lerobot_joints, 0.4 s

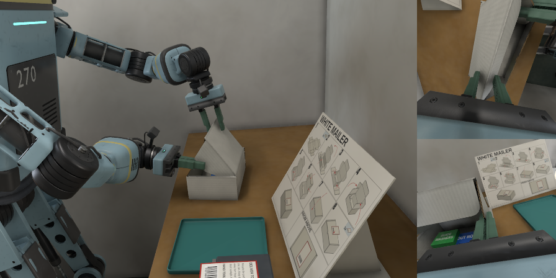R joints 51 7 -95 83 -37 -92 104, 483 -10 105, 97 -18 -16, -18 -98 -1, 2. L joints 68 25 -65 88 52 -90 -47, 530 127 164, 22 -3 -98, -96 17 -22, 30. Torso joints 512. Base. Camera 533 -913 497, -3 94 -33, 100 0 -9
{"right_j1.pos": 50.7, "right_j2.pos": 7.0, "right_j3.pos": -94.6, "right_j4.pos": 83.0, "right_j5.pos": -37.3, "right_j6.pos": -92.0, "right_j7.pos": 104.2, "right_grip.pos": 2, "left_j1.pos": 68.1, "left_j2.pos": 24.7, "left_j3.pos": -64.6, "left_j4.pos": 87.5, "left_j5.pos": 52.3, "left_j6.pos": -90.1, "left_j7.pos": -46.5, "left_grip.pos": 28, "t1.pos": 511.8, "forward.pos": 0.0, "left.pos": 0.0, "turn_left.pos": 0.0}

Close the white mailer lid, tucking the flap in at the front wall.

{"right_j1.pos": 50.8, "right_j2.pos": 7.2, "right_j3.pos": -94.8, "right_j4.pos": 83.6, "right_j5.pos": -37.8, "right_j6.pos": -91.6, "right_j7.pos": 104.7, "right_grip.pos": 13, "left_j1.pos": 67.8, "left_j2.pos": 24.6, "left_j3.pos": -64.7, "left_j4.pos": 86.9, "left_j5.pos": 52.1, "left_j6.pos": -89.5, "left_j7.pos": -46.6, "left_grip.pos": 27, "t1.pos": 511.6, "forward.pos": 0.0, "left.pos": 0.0, "turn_left.pos": 0.0}
